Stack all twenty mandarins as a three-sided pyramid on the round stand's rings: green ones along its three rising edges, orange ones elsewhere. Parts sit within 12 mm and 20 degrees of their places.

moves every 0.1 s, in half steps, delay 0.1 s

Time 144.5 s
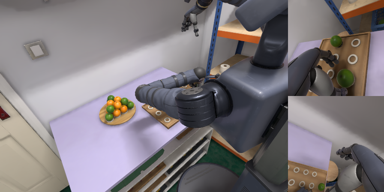C538 R559561464500600500463500593096t515488623i521606624m504606625r487607622l472604602e643542453 L574654450500600500477500403061t515491624i524415625m506416625r490460566l479461560e491611401

hold
hold
L500520500t500499500i500501500m500501500
L500540500500498500500m500500501
L500546500t500494500i500503500m500502500r500500499l500500499
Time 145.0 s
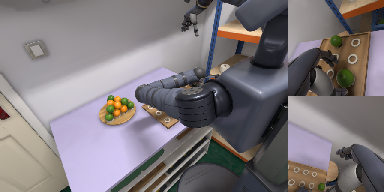C538 R559561464500600500463500593096t515488623i521606624m504606625r487607622l472604602e643542453 L574657450500600500477500403060t515491624i524416625m506416625r490460566l479461560e492613400

L500538500t500497500i500503500m500503500r499500500l500499500
L500526500t500489500i500511500m500512500r500500501
L500514500t500489500i500512500m500512500r500500501
Lt500493500i500508500m500508500l501500500
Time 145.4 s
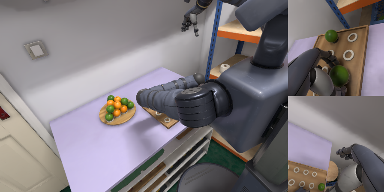C538 R559561464500600500463500593096t515488623i521606624m504606625r487607622l472604602e643542453 L574664450500600500478500403047t515484624i524423625m506422626r490460566l478461560e492616399

Li499499500m500501499r500500499
L498500499t501488498i499502499m500503498r500500497l500500497
L498496499t501483497i499505499m500505498l500500497
L500480500t501485497m500507498r500500497
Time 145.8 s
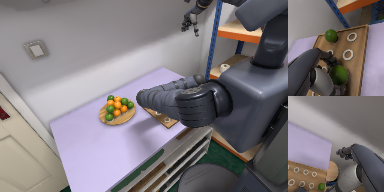C538 R559561464500600500463500593096t515488623i521606624m504606625r487607622l472604602e643542453 L574664450500600500478500403044t515482624i524423625m506423625r490460565l479460558e492616399

L496462499t501483497i499510499m500511498r500500497l501499498
L478448497501502498500r500500497l501499498e474466500
L452442497500504500500i499510498r500500497l501499498
L423446497500504500500r500500497l500500498
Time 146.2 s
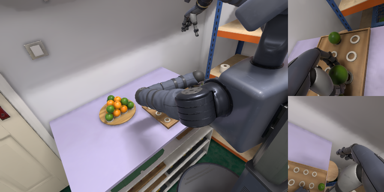C538 R559561464500600500463500593096t515488623i521606624m504606625r487607622l472604602e643542453 L571656450500600500477500403042t515481624i524424626m507424625r490460561l479460555e487610398

L401454498500506500500
L392462496500506500500r500499497l500500498
L390466497500506500500
L390470497500506500500e431460426
